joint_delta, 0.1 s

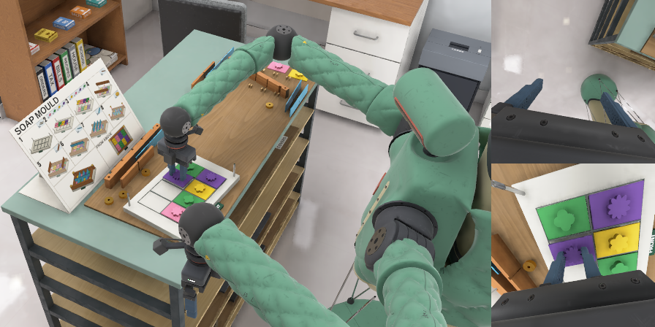R joints 98 27 -97 101 -84 85 -3, 751 11 55, 0 0 -100, -97 23 0, 31. L joints 24 116 -8 128 119 -89 31, 467 509 263, 0 0 -100, 0 -100 0, 110. Torso joints 514. Base. Camera 202 1159 1289, 20 -70 -68, -95 -32 5

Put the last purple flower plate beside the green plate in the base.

R500502500501500500499469 B500500500
